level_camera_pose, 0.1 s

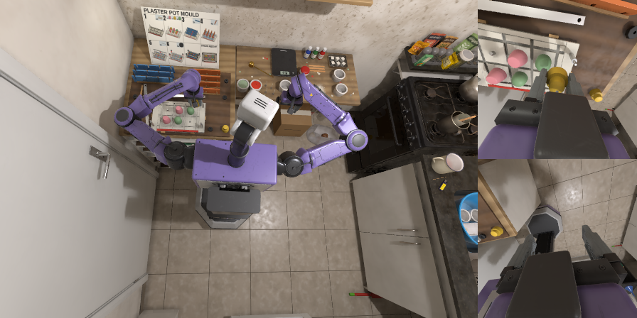R 330 964 548, 0 100 0, 100 0 -5, 94. L -136 1077 621, 0 100 1, 100 0 -1, 41. Base. Camera 1193, 9 96 27, 100 -10 0
R583741387500600500600500495094 L466769405500600501600500499041 B500500500

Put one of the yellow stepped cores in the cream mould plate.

L445770404500600500600500500031
